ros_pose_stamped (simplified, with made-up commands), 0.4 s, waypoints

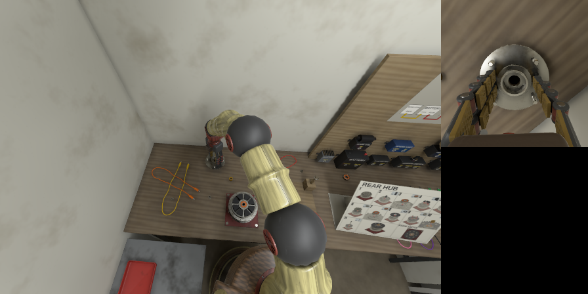R 552 443 52, -1 0 -100, 48 88 0, 60. Base. Camera 46 223 972, 53 19 -82, 35 -94 0
pose: {position: {x: 0.5523, y: 0.4428, z: 0.0517}, orientation: {x: -0.246, y: -0.969, z: 0.001, w: 0.003}}
gripper: {position: 0.0596}
base: {forward: 0.0000, left: 0.0000, turn_left: 0.000}

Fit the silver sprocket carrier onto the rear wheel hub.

pose: {position: {x: 0.5530, y: 0.4431, z: 0.0511}, orientation: {x: -0.246, y: -0.969, z: 0.003, w: 0.002}}
gripper: {position: 0.0146}
